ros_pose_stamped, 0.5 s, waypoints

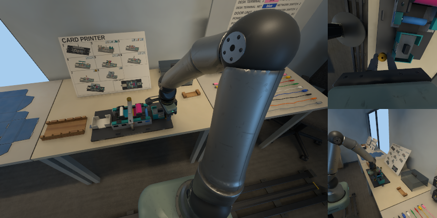R 430 32 87, 0 0 -100, 98 21 0, 25. Base. Head -11 50. Camera 7 135 671, 62 -13 -77, -20 -98 0
pose: {position: {x: 0.4297, y: 0.0325, z: 0.0870}, orientation: {x: 0.628, y: 0.779, z: 0.000, w: 0.001}}
gripper: {position: 0.0246}
base: {forward: 0.0000, left: 0.0000, turn_left: 0.000}
head: {pan: -0.200, tilt: 0.880}

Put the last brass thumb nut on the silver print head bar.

pose: {position: {x: 0.4300, y: 0.1224, z: 0.1128}, orientation: {x: 0.301, y: 0.954, z: 0.000, w: 0.001}}
gripper: {position: 0.0000}
